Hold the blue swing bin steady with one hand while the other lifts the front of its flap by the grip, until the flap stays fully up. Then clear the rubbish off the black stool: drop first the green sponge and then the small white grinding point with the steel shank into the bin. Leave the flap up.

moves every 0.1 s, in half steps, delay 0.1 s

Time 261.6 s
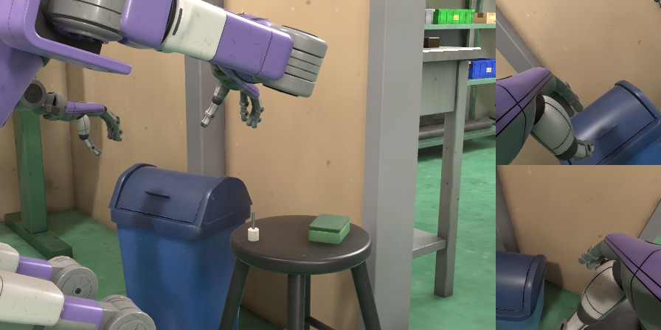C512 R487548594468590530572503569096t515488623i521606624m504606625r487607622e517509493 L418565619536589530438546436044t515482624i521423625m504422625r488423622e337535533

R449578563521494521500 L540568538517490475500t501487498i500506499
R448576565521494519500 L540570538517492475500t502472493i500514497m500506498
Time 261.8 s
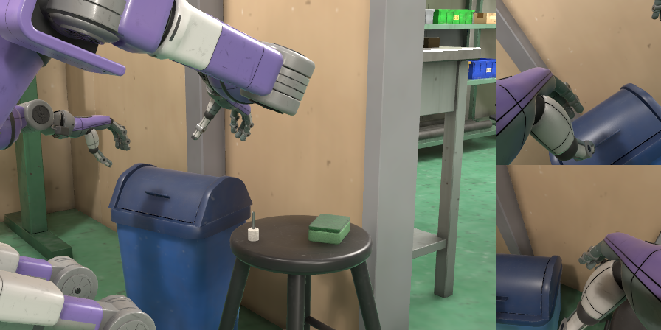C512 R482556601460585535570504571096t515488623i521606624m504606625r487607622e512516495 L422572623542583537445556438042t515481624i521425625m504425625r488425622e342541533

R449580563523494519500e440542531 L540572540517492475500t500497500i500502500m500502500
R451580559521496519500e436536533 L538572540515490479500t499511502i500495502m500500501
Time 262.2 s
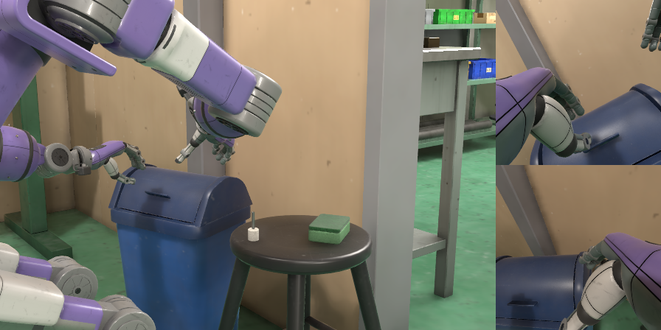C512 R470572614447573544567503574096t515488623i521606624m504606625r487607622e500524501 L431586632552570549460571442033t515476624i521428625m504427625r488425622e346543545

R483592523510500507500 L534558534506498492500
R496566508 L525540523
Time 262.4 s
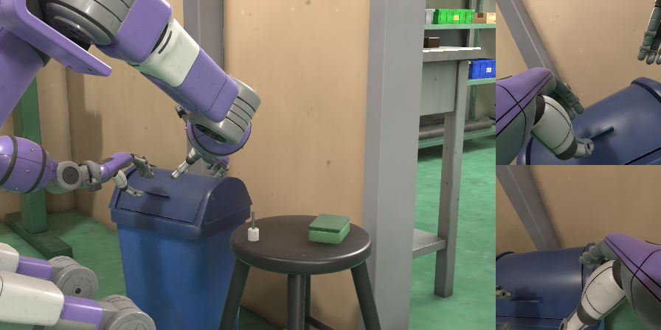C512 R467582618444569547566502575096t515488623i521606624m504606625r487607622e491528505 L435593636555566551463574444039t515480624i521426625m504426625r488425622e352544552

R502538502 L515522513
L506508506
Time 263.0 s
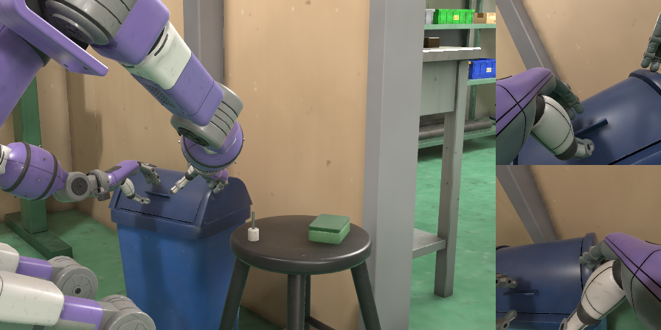C512 R467589618444568548566501575096t515488623i521606624m505606625r487607622e484530507 L438597639555566552464575444039t515481624i521426625m504426625r488425622e358546557

R500506500m499501500
R498508500
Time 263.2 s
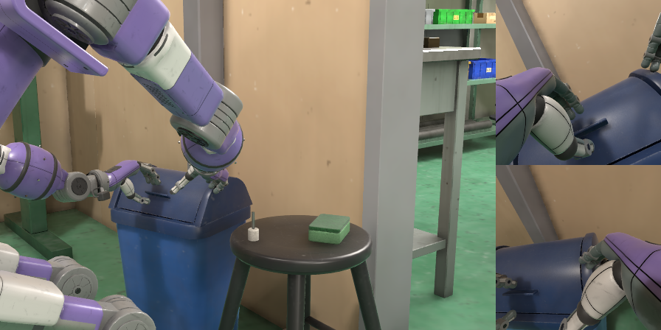C512 R467589618445568548566501575096t515488623i521606624m505605625r487607622e484530507 L438597639555566552464575444039t515481624i521426625m504426625r488425622e358546557

R498508500m498502500
hold
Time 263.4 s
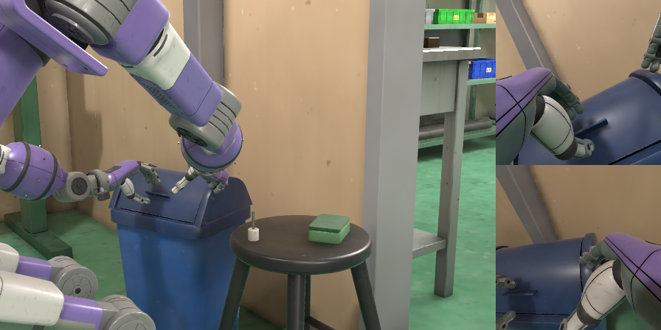C512 R467589618445568548566500575096t515488623i521606624m506605625r487607622e483531507 L438597639555566552464575444039t515481624i521426625m504426625r488425622e358546557

Rm497503500
Rm496504500
hold
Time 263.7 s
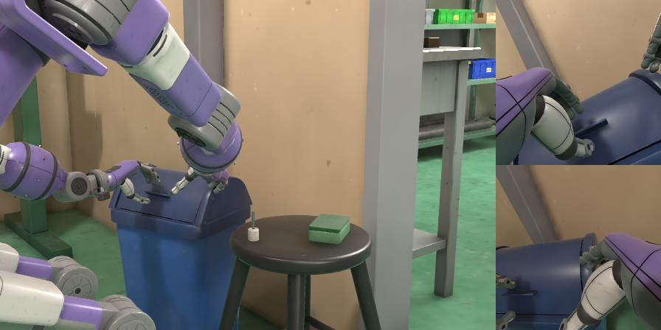C512 R467589619445568549566500575096t515488623i521606624m505604625r487607622e483531508 L438597639555566552464575444039t515481624i521426625m504426625r488425622e358546557

Rm496505500 Lt500498500m500501500r500501500
R498508498 L508508508t500494500i500505500m500505500r500505500
Rm496506500 L519518519498500502500r500505500
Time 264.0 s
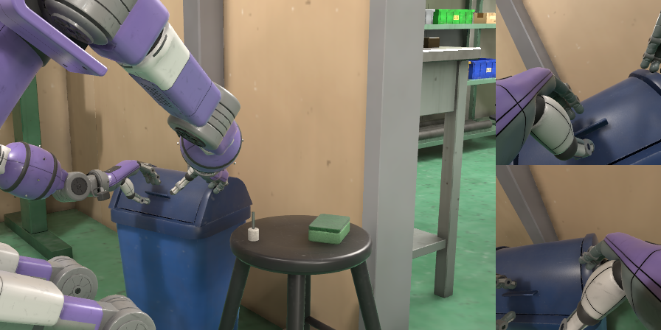C512 R467589619445568549566500575096t515488623i521606624m505604625r487607622e483531508 L438597639555566552464575444039t515480624i521426625m504427625r488426622e358546557

L521520523t500495500i500505500m500505500r500505500
Rm496506500 L517514519t500496500i500505500m500505500r500505500
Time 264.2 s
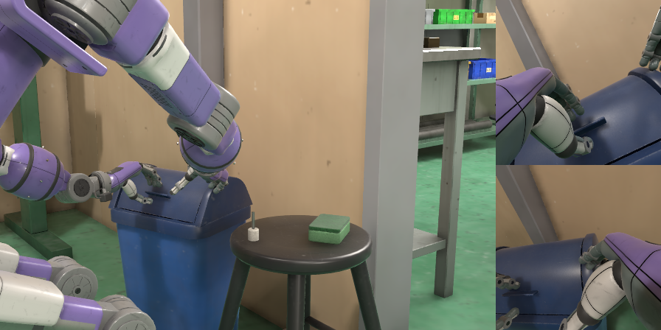C512 R467589619445568549566500575096t515488623i521606624m505605625r487607622e483531508 L440599640555566552463574444031t515476624i521430625m504430625r488429622e360547558

L509508511t500496500i500505500m500505500r500505500
Rm495506500 L504504504t500496500i500505500m500505500r500505500
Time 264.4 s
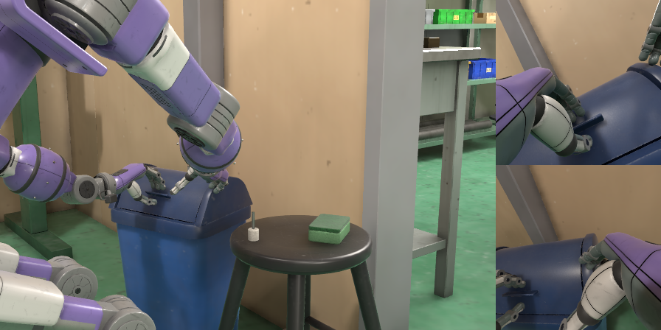C512 R467589619445568549566500575096t515488623i521606624m505605625r487607622e483531508 L442600642554566551463574444027t515474624i521432625m504433626r488432622e363548560

Rm495506500 Lt500496500i500505500m500505500r500505500
R498506496 Lt500496500i500505500m500505500r500505500
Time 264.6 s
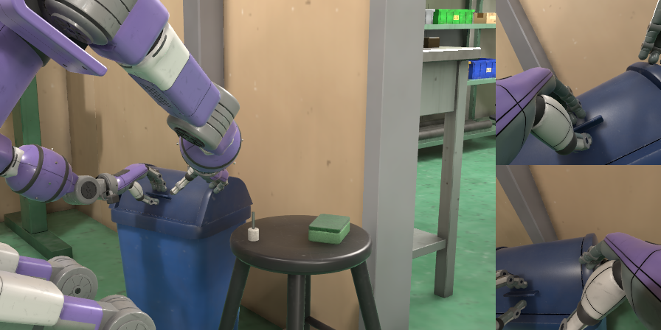C512 R467589619445568549566499575096t515488623i521606624m505606625r487607622e483531508 L442601643554566551463574444021t515472624i521435625m504436625r488435622e363548561

Lt500496500i500505500m500505500r500505500
Lt500496500i500505500m500505500r500505500
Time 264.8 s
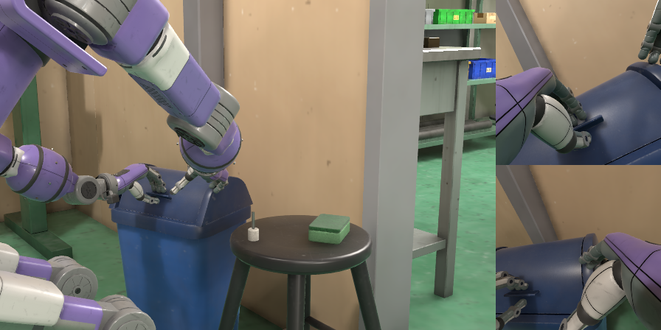C512 R467589619445568549566499575096t515488623i521606624m504607626r487607622e483531508 L442601643554566551463574444015t515469624i521438625m504439626r488438622e364548561

Lt500496500i500505500m500505500r500505500
Lt500495500i500506500m500506500r500505500
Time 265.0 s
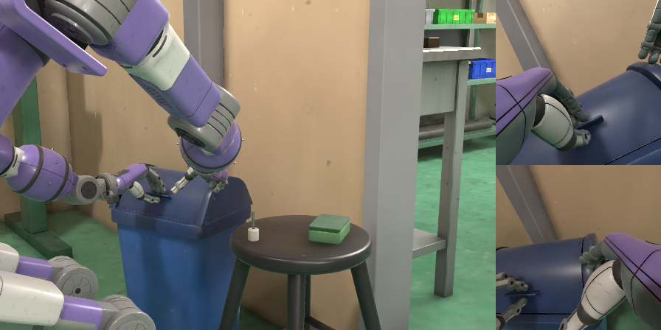C512 R467589619445568549566499575096t515488623i521606624m504607626r487607622e483531507 L442601643554566551463574444010t515467624i521441626m504442626r488441622e364548561

L500496500496500502500t500495500i500506500m500506500r500505500
Rm496504499 L498488498490500505500t500495500i500505500m500500499r500505500
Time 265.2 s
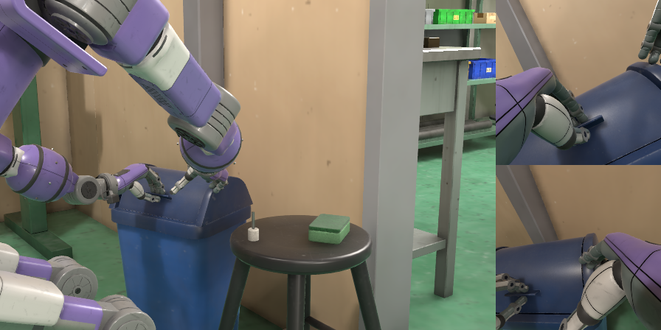C512 R467589619445568549566499575096t515488623i521606624m504607626r487607622e483531507 L442601643554566551463574444005t515464624i521445626m504445626r488445622e364548561

L500478498481500511500t501491497i500505498m500503498r500506500
L502464498475500517500t503476490i499512494m500507496r501504498
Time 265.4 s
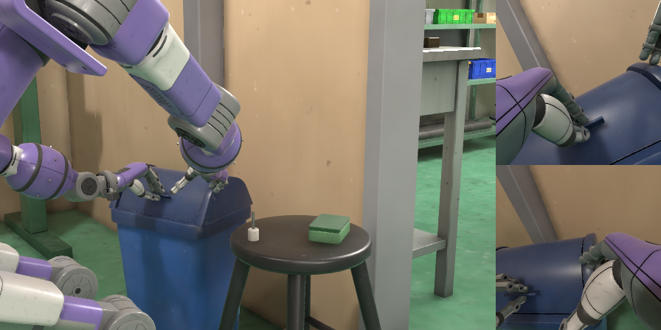C512 R467589619445568549566499575096t515488623i521606624m504607626r487607622e483531507 L442600643553569549462571441003t515464625i521447626m504446626r487447622e362547560

L504452500471502518500t505463480i498519489m501511494r501507497
L502450502469502520500t505462479i498519490r501507497e576558436
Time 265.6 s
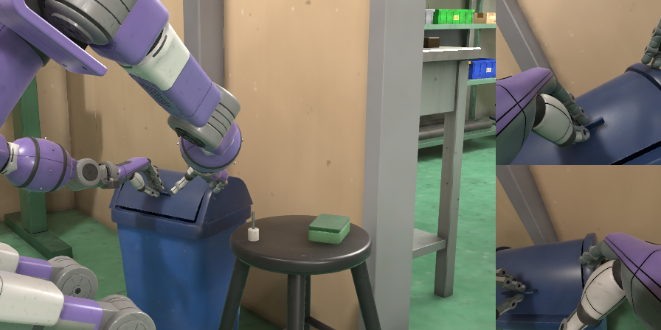C512 R467589619445568549566500575096t515488623i521606624m504608625r487607622e483531507 L442597642549576543458564435001t515464625i521448625m504448625r487448623e362550555

Rm497501500 L502454506469500520500t505462479i498520490m501511495r501506497e575538476
R500508498m497500500 L503458510469498520500r501507497e555514517
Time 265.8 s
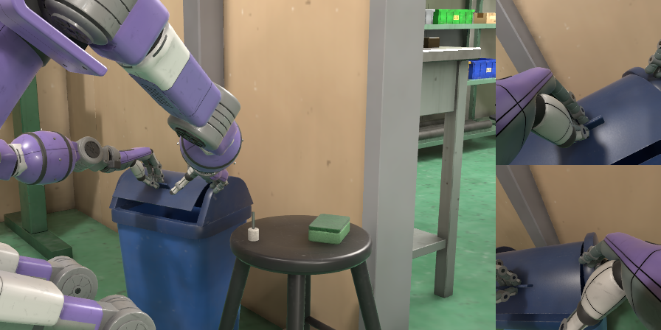C512 R467589619445568549566500575096t515488623i521606624m503610625r487607622e483531508 L442591642544583534453553430000t515462624i521448625m505448625r487448622e369556548

Rm497500500 L507460514469498520500i498521489e536496546
Rm497500501 L509458519469498520500t505464480i498522489m501512494e529486562
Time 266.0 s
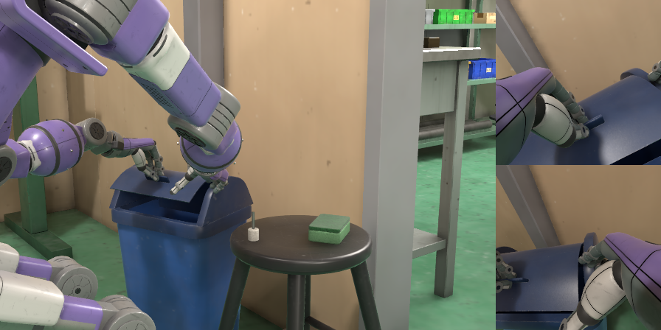C512 R467589619445568549566500575096t515488623i521606624m504609625r487607622e483531508 L442587642537590524449541424000t516461624i521448625m504448625r487448622e375557549

R498508496m497499501 L509462521471500520500e526478568
L511466521473500519500e526472570
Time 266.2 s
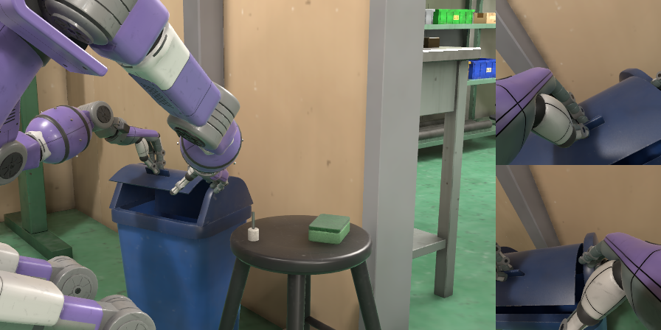C512 R467589619445568549566500575096t515488623i521606624m504609625r487607622e483531508 L443583643530594514447529420000t516461624i521448625m505448625r487448622e378556555

Rm497499501 L511472521477498515500
L511476519479498513500
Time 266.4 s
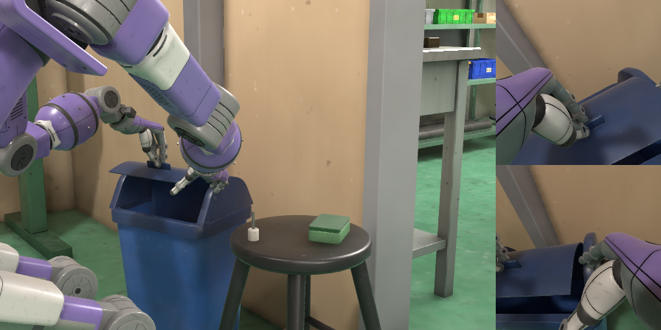C512 R467589619445568549566500575096t515488623i521606624m504608625r487607622e483531508 L444579645524597504445517418000t516461624i522448625m506448625r487448622e381553562

Rm497499501 L509482517483500511500
L507486514487500509500r502508496
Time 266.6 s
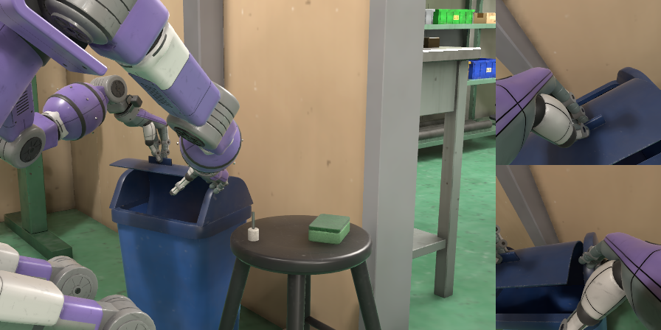C512 R467589619445568549566500575096t515488623i521606624m504607625r487607622e483531508 L445577646519598497445508417000t516461624i522448625m506448625r487448622e383551568

L505490510492500508500
L504492508494498504500
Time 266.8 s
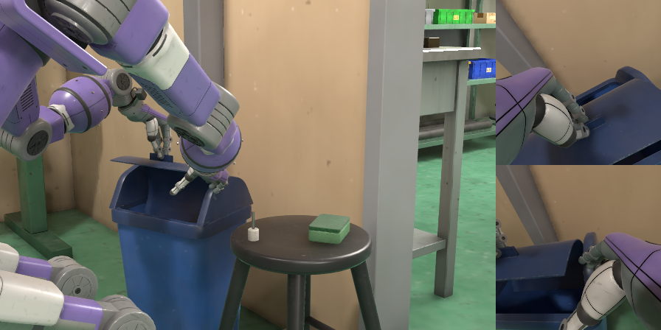C512 R467590619445568549566500575096t515488623i521606624m504606626r487607622e483531508 L445575648516598492444502417000t516461624i522448625m506448625r487448622e385548572

Rm497502499 L504496506496498502500
R500506498 L502498504
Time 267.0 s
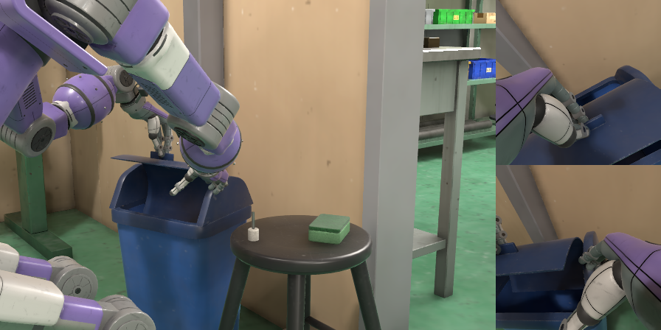C512 R467590619445568549566500575096t515488623i521606624m504605626r487607622e483530508 L446575648514598489445499417000t516461624i522448626m506448626r487448622e386547574

R500506498m498502499
R500504498m499503500
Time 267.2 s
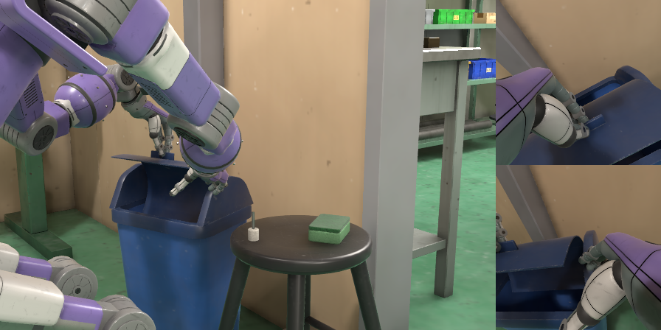C512 R467590619445568548566501575096t515488623i521606624m503604625r487607622e482530508 L446574648513598488445498417000t516461624i522448626m506448625r487448622e387547575

R500506498 Lt503465482i498520490m499512493
Rm499504500 Lt501482493i499510496m499506497r501504498
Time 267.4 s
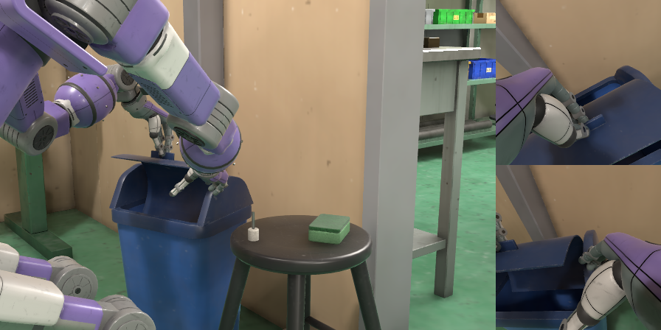C512 R467590619445568548566501575096t515488623i521606624m503605625r487607622e482530508 L446574648514598488445498417000t516461624i522448626m506448625r487448622e387547575

L500498500t500501500i501500500m499500500r500499500
R506486494 L500496500i501499500m500499500
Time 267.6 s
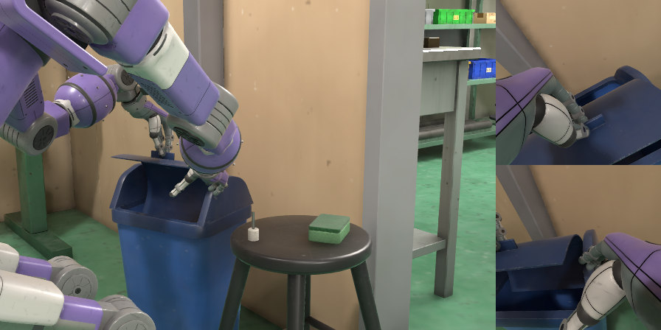C512 R467591619445568548566500575096t515488623i521606624m504605625r487607622e482530508 L446574649514598489445498417000t516461624i521447626m507448626r488448622e387547575

R515458489m499505499 L500494500t500501500i500499500m500499500r500498500
R527426483m500502499 L500476500t500501499i499499499m500498499r500498500
